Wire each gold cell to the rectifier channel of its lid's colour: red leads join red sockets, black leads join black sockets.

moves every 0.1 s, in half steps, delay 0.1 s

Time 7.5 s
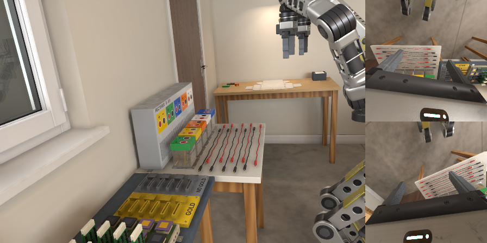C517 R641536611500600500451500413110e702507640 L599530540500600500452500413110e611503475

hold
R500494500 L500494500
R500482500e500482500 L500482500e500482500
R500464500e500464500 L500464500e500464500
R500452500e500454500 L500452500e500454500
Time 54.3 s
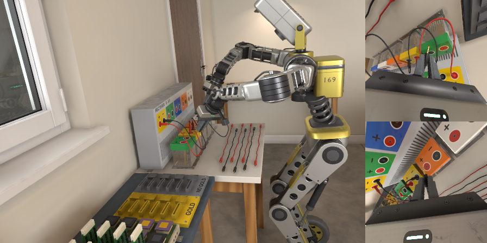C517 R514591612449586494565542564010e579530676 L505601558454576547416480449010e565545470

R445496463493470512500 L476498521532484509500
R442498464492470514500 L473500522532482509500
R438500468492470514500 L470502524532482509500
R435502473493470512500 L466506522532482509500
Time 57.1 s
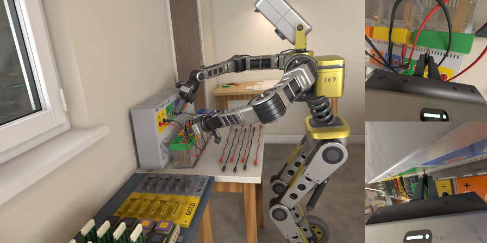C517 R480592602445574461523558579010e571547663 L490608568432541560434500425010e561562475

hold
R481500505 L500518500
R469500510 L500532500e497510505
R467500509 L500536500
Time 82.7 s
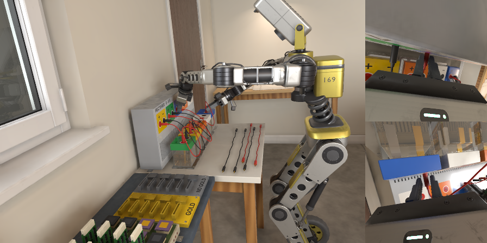C517 R520609672410542486515500401021e631563709 L483593620470582549526458587021e534541530

hold
R504502500 L501498498
R520494502 L512486488
R537484503501500498500 L525472473500498500500e504470465
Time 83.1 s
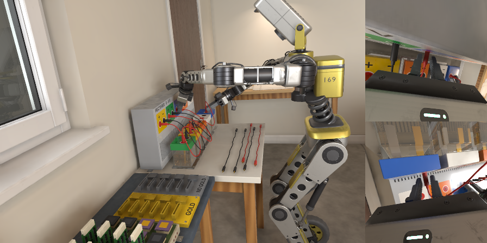C517 R521609672410542486515500401021e631562709 L484592619470582549526458587021e534541530

R555478502507494492500 L539464453498490499500
R562478497514488485500 L548464438495480497500
R557482494519486479500 L547474432491474495500
R546490490521484475500 L540484435491470495500
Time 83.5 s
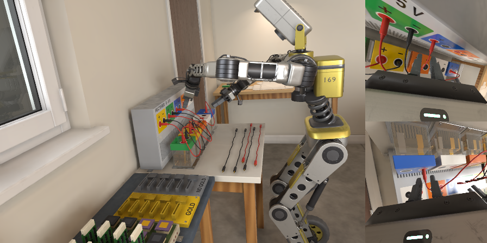C517 R532604672415550485520505402021e639555711 L492585609467583544517460590021e536534519

R538496487522482474500 L535494440491468495500
R532500484522480474500 L532500442490468494500
R529502482521480475500 L531504444490470494500
R525504482521482475500 L530506446491470495500e512480479
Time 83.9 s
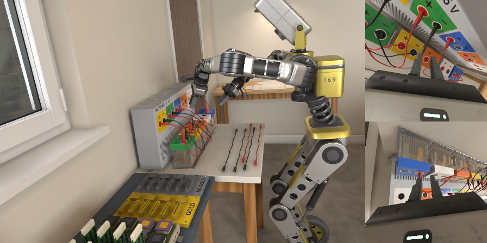C517 R540603670427567484535516408021e642549712 L500584596461587530494465594021e539528511

R522506483522482474500 L528510445491468495500
R522506483522482474500e463480499 L527512446491468495500e507492492
R519508483521482475500 L526516448490470494500e507492488
R517508482521482475500 L525518450491470495500
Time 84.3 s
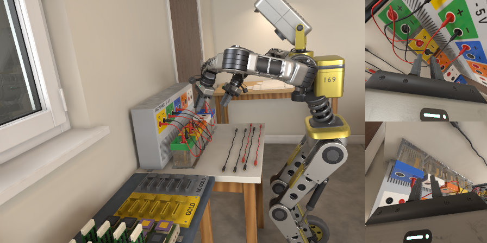C517 R545605665445583488552523418021e634545711 L506586583459590513469473591021e542525506

R515510483521482475500 L524520451491468495500
R515512483521482475500 L524522451491468495500
R515514483521484475500 L524524451491470495500
R513514482522484474500 L524526451491470495500
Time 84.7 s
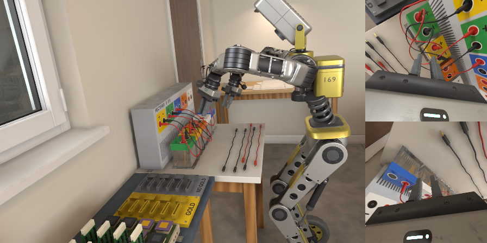C517 R548607662460592495565524428021e627543710 L511590574460592500450478584021e543524504

R511514481522482474500 L523530453490470494500
R511516481521482475500 L523532453490468494500
R513520482521482475500 L525534454491468495500
R514522480521482475500 L524536456491470495500
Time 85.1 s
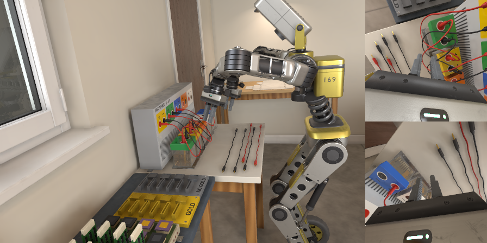C517 R551610658478597506578521441021e613540706 L516596564466593485432486572021e543526503

R513522482521482475500 L524542456491470495500e497510501
R513524482521484475500 L523544458491470495500
R513528482521484475500 L524548459491470495500
R513530482521482475500e436502451 L524554459491468495500
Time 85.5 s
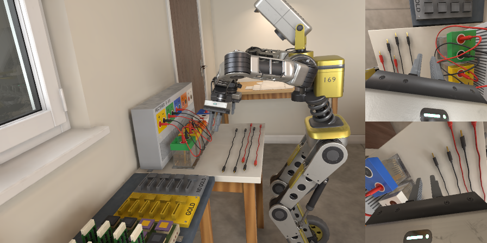C517 R554615654495598520588514454021e600540699 L521605555473593473417492555021e542529502

R513534482521482475500e441504451 L525560461491468495500
R516538481520482477500 L527566465491470495500
R518540485519484479500 L526570471493474496500
R516538489516488484500 L524566479495480497500
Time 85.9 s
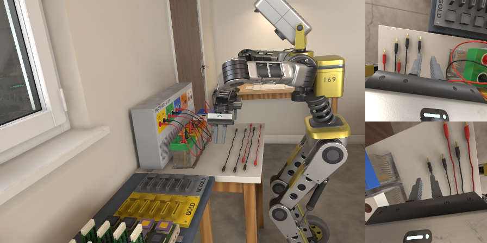C517 R557623650508593535595504468021e587541689 L527619546484591462406498535021e540535503

R511528493508494491500 L516550489497488498500
R506518497 L510532494
R504510500500500500500 L505516499
R503506499 L503506499
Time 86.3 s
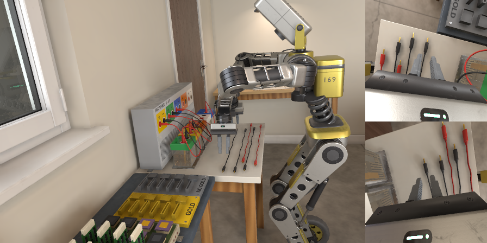C517 R559628649512591540596500472021e582545684 L530628544488590459404500528021e539541505

L500502500
hold
L500500500
hold
R501504503 L499504497
R507524523 L494526478e506520482
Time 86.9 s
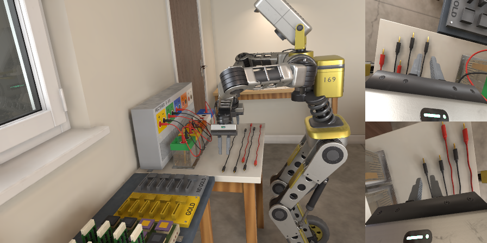C517 R559629649512591541596500472021e582546684 L530629544488591459404500528021e539542504

R512548542500498500500 L489548459e511540465
R512554542e511514516 L489554459e515544467
R511546529e512518512 L491546472e511542477
R504532516 L495534485
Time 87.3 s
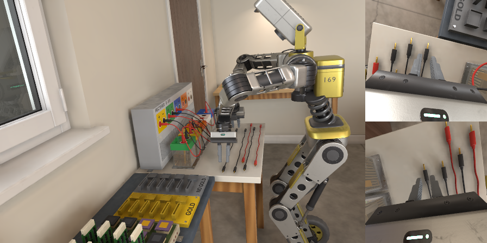C517 R561637656512591541596500472021e585549686 L528637538488591459404500528021e541548499

R502524508 L500524493
R499514502 L498514499
L498506499
hold
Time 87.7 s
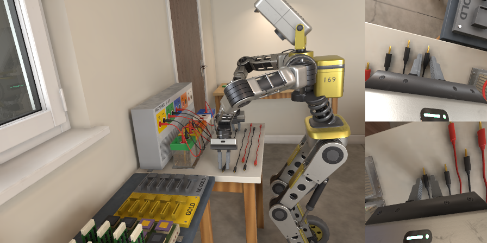C517 R562642658512591541596500473021e585552687 L528642536488591459404500528021e542553498

R499502497500500500478 L500504500500498500479
hold
R500502500 L500504500500500500500
hold
